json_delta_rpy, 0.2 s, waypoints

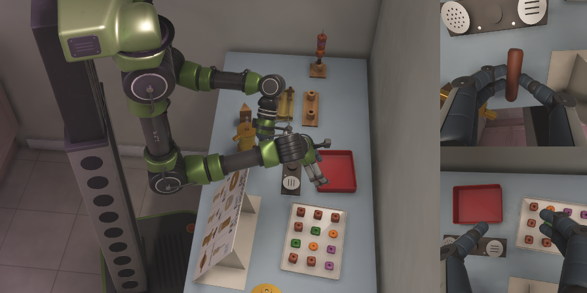R 551 -180 944, 49 -8 -87, -17 -99 0, 74, tips 0 -46 145, 12 45 147, -12 45 146. L 415 -17 887, 0 0 -100, -49 -87 0, 13, tips 0 14 144, 12 -16 146, -12 -16 146. Base. Camera 89 -1247 2409, 9 64 -76, 98 -18 -3

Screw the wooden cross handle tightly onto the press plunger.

{"right": {"position": {"x": 0.2, "y": -0.1, "z": 0.0}, "thumb": {"thumb_x": 0.0, "thumb_y": -0.1, "thumb_z": -0.3}, "index": {"index_x": 0.0, "index_y": 0.2, "index_z": 0.3}}, "left": {"position": {"x": -0.7, "y": 9.7, "z": 39.4}, "rotation": {"roll": 0.0, "pitch": 0.1, "yaw": 12.0}, "grip": 0.00, "thumb": {"thumb_x": 0.0, "thumb_y": -27.7, "thumb_z": -15.7}, "index": {"index_x": 0.0, "index_y": 25.8, "index_z": -12.7}, "middle": {"middle_x": 0.0, "middle_y": 24.8, "middle_z": -11.8}}}
